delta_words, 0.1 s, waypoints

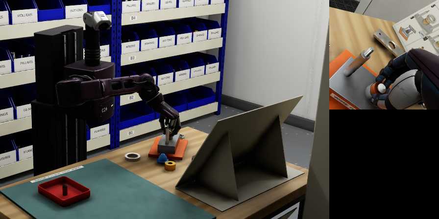R 44 688 1836, 0 100 0, 99 0 -16, 16, tips 12 25 105, 20 54 105, 5 53 106, -8 35 48, -18 35 43. Base. Camera 759, 1 31 95, 100 -4 0

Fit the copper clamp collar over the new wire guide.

R right 0 tipaway 0 close 14t500501500i500500500m500500500r500499501l500500500 B500500500
